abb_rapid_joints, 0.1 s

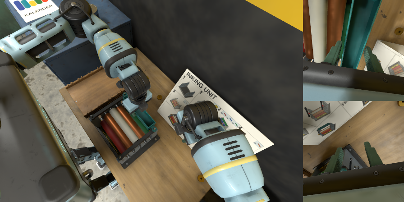R joints 117 45 -107 111 -85 79 -93, 443 -207 180, 1 0 -100, -38 -92 0, 50. L joints 111 13 -102 107 92 -78 4, 375 -5 151, 0 0 -100, 100 1 0, 52. Torso joints 485. Base. Camera 241 -218 744, 31 32 -89, 77 -64 4
T_ROB_R: MoveAbsJ [117.3,44.7,-107.1,110.9,-85.4,79.1,-93.2], vmax, fine, tool0;
T_ROB_R: g_MoveTo 49.6;
T_ROB_L: MoveAbsJ [110.7,12.6,-102.5,106.6,91.9,-77.9,3.5], vmax, fine, tool0;
T_ROB_L: g_MoveTo 51.7;
Set_torso [485.2];
Set_base [0.0,0.0,0.0];

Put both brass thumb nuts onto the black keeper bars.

T_ROB_L: MoveAbsJ [113.0,13.3,-99.8,106.7,94.9,-80.3,2.7], vmax, fine, tool0;
Set_base [0.1,-0.1,0.0];
